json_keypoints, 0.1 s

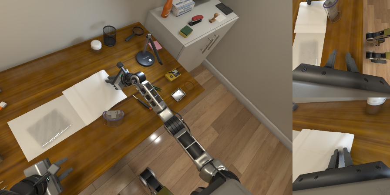R 747 -205 17, 68 36 -64, 47 -88 0, 16. L 461 168 133, 14 -55 -82, -97 10 -23, 30. Camera 340 73 780, 22 -44 -87, -63 -75 22
{"right": {"points": [665.5, -247.3, 94.0, 738.5, -188.6, 16.9, 755.3, -220.5, 16.9]}, "left": {"points": [444.2, 233.8, 231.7, 436.8, 170.6, 126.9, 485.1, 165.4, 138.6]}}

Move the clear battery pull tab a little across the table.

{"right": {"points": [665.0, -247.1, 92.2, 738.1, -188.6, 15.0, 754.8, -220.6, 15.0]}, "left": {"points": [444.3, 233.7, 231.5, 436.9, 170.6, 126.7, 485.2, 165.3, 138.4]}}
